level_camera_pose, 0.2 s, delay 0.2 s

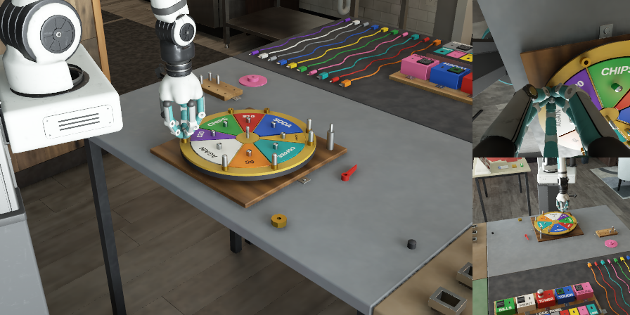R -141 656 1280, 0 100 0, 94 0 -35, 6, tips 0 -10 146, 10 -4 146, 6 9 145, -7 9 146, -10 -3 146. Base. Camera 725, -1 50 87, 100 2 0
R465664570500600500594500465006t500500500i500500500m500500500r500500500l500500500 B500500500

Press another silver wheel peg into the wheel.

R465664570500600500594500465008t500499500i501500500m500501500r499501500l499500500
